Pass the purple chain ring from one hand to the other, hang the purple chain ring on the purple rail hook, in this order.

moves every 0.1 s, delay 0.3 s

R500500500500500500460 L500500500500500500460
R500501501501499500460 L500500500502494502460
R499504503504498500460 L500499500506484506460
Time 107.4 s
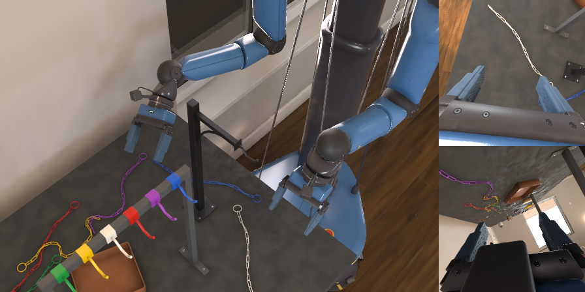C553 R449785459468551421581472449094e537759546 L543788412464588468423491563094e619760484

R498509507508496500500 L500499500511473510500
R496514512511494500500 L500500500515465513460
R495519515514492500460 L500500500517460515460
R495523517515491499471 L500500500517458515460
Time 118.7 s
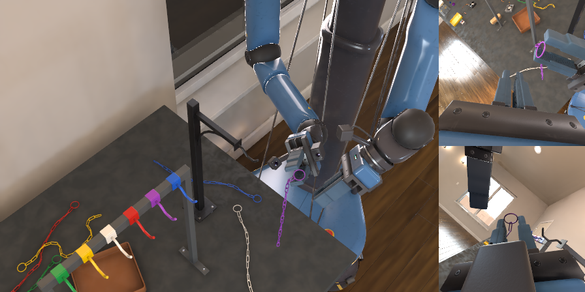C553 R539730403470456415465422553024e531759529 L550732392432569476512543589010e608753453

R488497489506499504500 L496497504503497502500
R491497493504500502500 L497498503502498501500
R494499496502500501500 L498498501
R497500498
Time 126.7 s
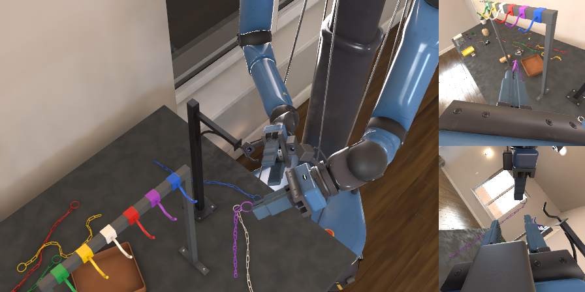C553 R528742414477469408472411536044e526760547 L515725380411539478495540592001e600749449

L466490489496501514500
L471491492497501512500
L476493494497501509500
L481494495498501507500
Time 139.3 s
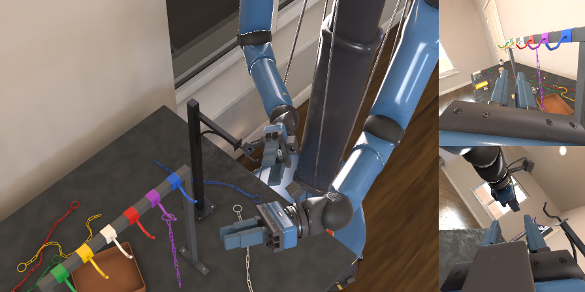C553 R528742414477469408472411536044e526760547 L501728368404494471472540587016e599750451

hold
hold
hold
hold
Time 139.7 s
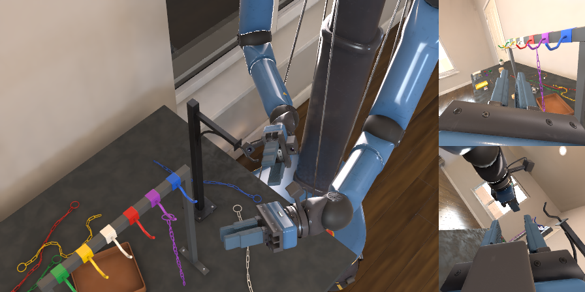C553 R528742414477469408472411536044e526760547 L501728368404494471472540587016e599750451

hold
hold
hold
hold
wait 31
done
